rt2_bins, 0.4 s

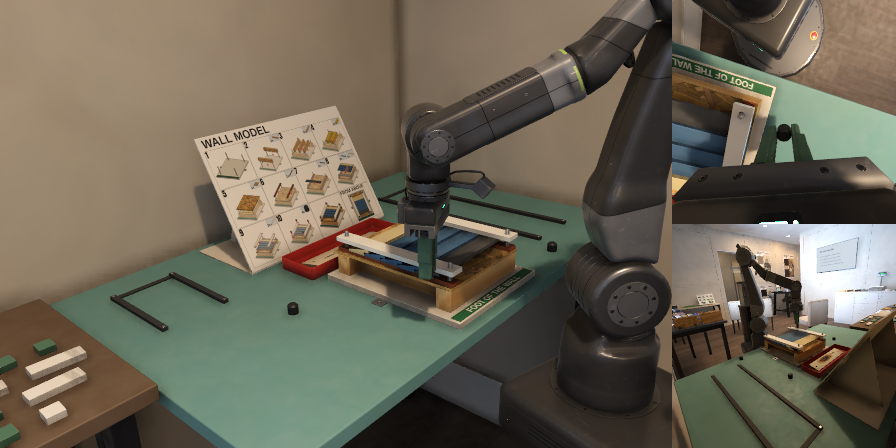R 260 201 102, 0 1 -100, -60 80 1, 20. Base. Camera -444 788 534, 80 -48 -36, -53 -85 -5

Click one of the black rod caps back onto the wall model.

0 138 88 141 128 128 128 255 128 128 128
